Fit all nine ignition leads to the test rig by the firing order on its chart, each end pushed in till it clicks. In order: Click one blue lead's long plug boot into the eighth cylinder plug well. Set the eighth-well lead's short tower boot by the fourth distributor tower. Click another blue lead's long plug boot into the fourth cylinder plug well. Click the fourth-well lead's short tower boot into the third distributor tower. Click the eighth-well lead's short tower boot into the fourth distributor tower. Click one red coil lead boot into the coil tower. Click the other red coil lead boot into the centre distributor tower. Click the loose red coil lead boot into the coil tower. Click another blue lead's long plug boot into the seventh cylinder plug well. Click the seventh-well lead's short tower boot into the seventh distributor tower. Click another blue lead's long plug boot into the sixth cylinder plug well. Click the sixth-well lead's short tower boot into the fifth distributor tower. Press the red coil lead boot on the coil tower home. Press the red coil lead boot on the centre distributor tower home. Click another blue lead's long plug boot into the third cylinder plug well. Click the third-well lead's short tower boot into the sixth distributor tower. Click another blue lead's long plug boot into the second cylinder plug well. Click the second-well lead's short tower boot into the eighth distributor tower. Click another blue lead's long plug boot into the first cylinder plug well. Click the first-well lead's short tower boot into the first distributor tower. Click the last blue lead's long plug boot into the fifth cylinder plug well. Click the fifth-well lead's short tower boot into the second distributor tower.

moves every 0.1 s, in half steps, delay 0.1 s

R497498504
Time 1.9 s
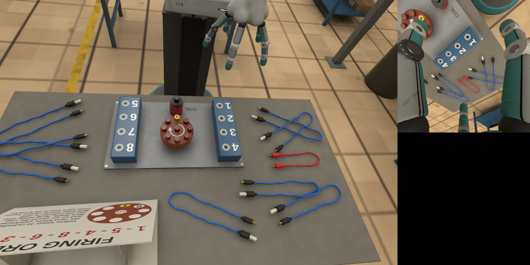C559 R541599383500600500600500498158t500410647i585472647m553573647r447573647l415472647e514495473

Ri502499499l498499499
Ri510497495l490497495
R498498501i519494489l481494489
Ri518494489l482494489
Ri516495489l484495489
Ri512496491l488496491
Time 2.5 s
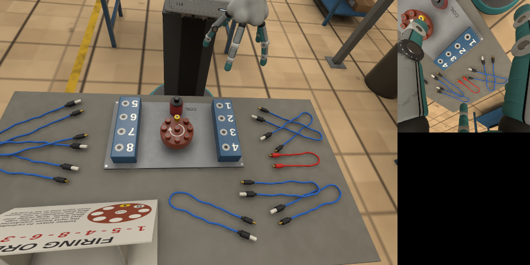C559 R541599383500600500600500498158t500410647i606466635m553573647r447573647l394466635e514495473

hold
hold
hold
B503503500
B510511500
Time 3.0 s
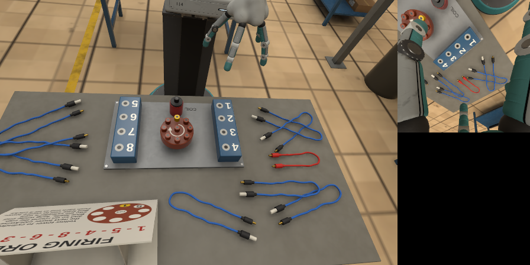C559 R541599383500600500600500498158t500410647i613463629m553573647r447573647l387463629e515495473

B520521500
B529530501
B536537501
B540542501
B540542500
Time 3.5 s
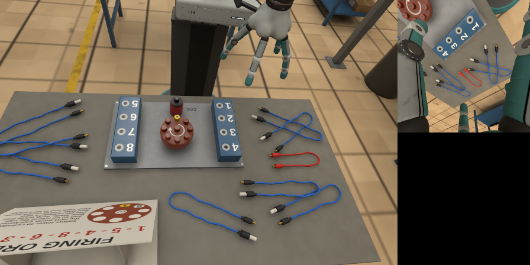C559 R558599367500600500600500498158t500410647i613463629m553573647r447573647l387463629e532495456

B538539500
B533534501
B525527501
B516517500
B507507500
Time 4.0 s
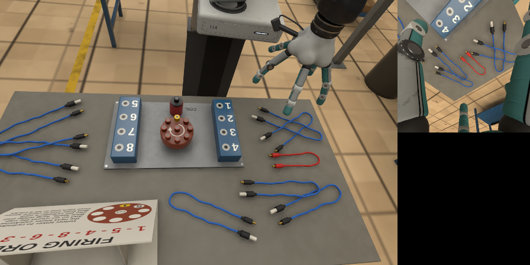C559 R575599350500600500600500499158t500410647i613463629m553573647r447573647l387463629e548495440

hold
hold
hold
hold
hold
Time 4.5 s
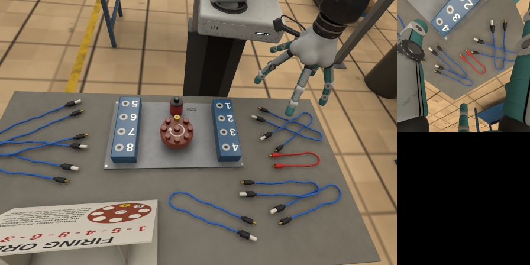C559 R575599350500600500600500499158t500410647i613463629m553573647r447573647l387463629e548495440

hold
hold
R494516487500514500500t500502500m499499500r501499500
R490538467500530500500t500505500m497496500r503496500
R487560446500544500500t500508500m495493500r505493500
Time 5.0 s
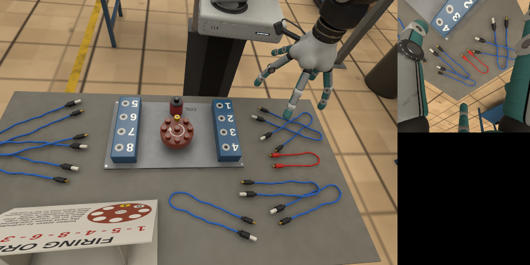C559 R574603346500600501599500488158t500413647i613463629m552571647r448571647l387463629e549497435

R484572435500556500500t500510500m494492500r506492500
R481580429499562498500t500510500m494492500r506492500
R480582427497564499500t500508500m494492500r506492500
R480582427498564501500t500506500m494491500r506491500
R482582427498564501500t500505500m494491500r506491500
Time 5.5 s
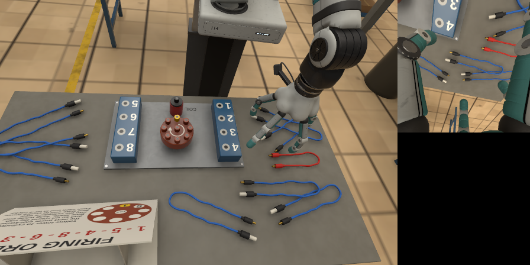C559 R570625326500600501576501435128t500427647i613463629m542558647r458558647l387463629e552508411

R482582427497564499500t500506500m494491500r506491500
R481582425497566499500t500507500m493491500r507491500
R479582426498566501500t500508500m493491500r507491500
R480582427498564501500t500508500m493491500r507491500
R482582427497564499500t500508500m493491500r507491500
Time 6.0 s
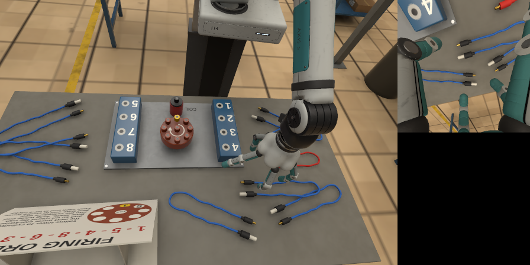C559 R565648306500600501524501403098t500438647i613463629m532544647r468544647l387463629e553530389

R482582427496564500500t500508500m493491500r507491500
R482580427496564502500t500508500m493491500r507491500
R482576431498560501500t500509500m493490500r507490500
R485562443497548499500t500510500m493490500r507490500
R490544461497536499500t500511500m493490500r507490500
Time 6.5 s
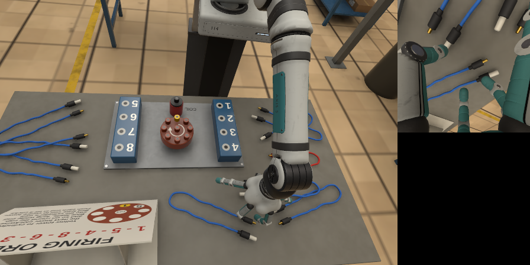C559 R561670286500600501468501405066t500451647i613463629m522530647r478530647l387463629e551559375

R495520480497520499500t500511499m493490499r507491499
R497504495t500511499m493490499r507491499
Rt500511500m497495500r503495500
Rt500511500m497496500r503496500
Rt500511500r502497500
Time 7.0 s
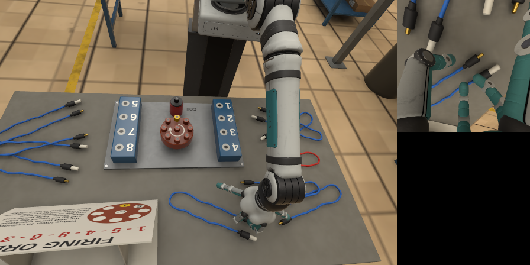C559 R560673283500600500460500408037t500469647i613463629m514519647r486520647l387463629e551564374

Rt500506500r501499500
R497496504t500507497i498501501m495493497r505493497l502501501
Rt500501500i500501500m500499500r500499500l500501500
R497496504t500501500i501500499m500499500r500499500l499500499
Rt500508496i498500502m496494496r504494496l502500502
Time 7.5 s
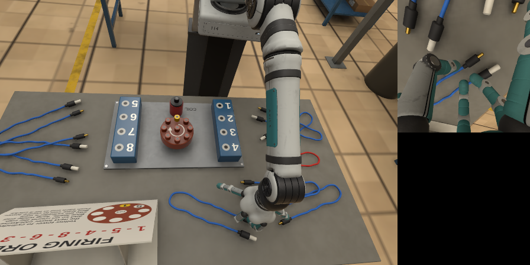C559 R560673284500600500460500408026t500477646i612464629m512516646r488516646l388464629e551563374

Rt500500501i500499500m501502501r499501501l500499500
Rt500499500m500501500r500501500
R503506496500496500500t500505498i497501502m497497498r503497498l503501502
R510522488500490500500t500500501i501500499m502503501r498503501l499500499
R513534485500490500500r498503502
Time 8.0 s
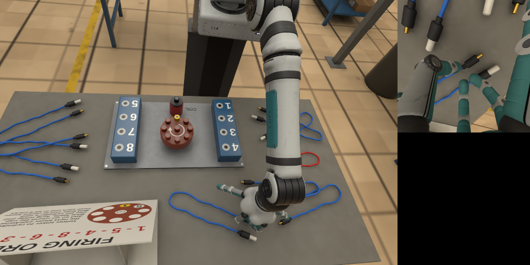C559 R561675282500600500463500407017t500482644i610464631m509513644r490513644l390464631e551568373

R510534488498492501500
R504530494498494501500
R501526497
R498520501
hold
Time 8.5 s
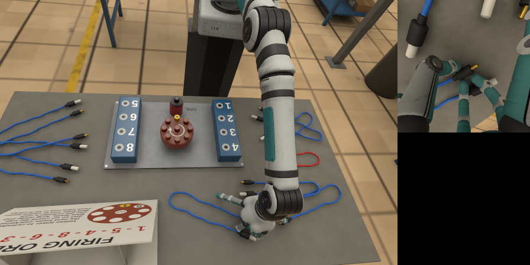C559 R563683280500600500467500405026t500479646i613463629m513518646r488516646l387463629e552578373

hold
Rt500501500m500499500r501499500
Rt500504500m497496500r503496500
Rt500508500m495494500
Rt500505500m494492500r503496500
Rm497496500r503496500
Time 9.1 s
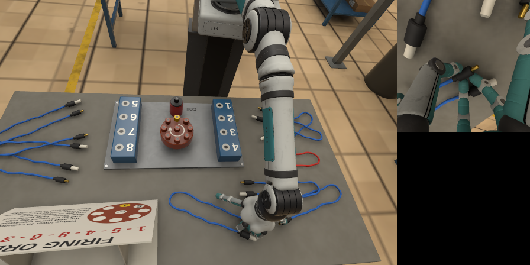C559 R563683280500600499467499405017t500484647i613463629m509514647r490514647l387463629e552578373

Rt500505497i499500501m498496497r503496497l501500501
Rt500516490i495502504m493490492r508489492l505502504
R498496505t500525482i494502505m488482485r512483485l506502505
R498480505t500526481i494502505m487481484r512481485l506502505
R497460504t500525482i494502505m488481485l506502505
